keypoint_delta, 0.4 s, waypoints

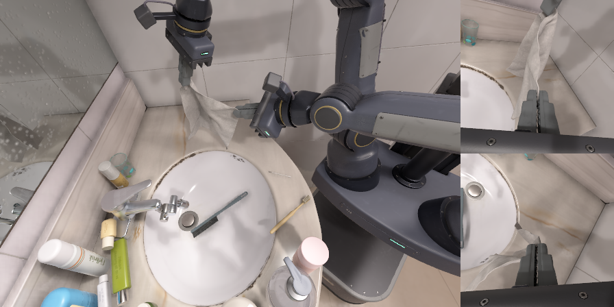R -135 269 449, -36 93 10, -55 -29 78, 2. L -6 336 394, -74 42 53, 43 -30 85, 2. Camera 1339, -7 78 62, 100 9 0

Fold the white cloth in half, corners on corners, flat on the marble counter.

R453531527493496500506502498 L447452528541555495549556502
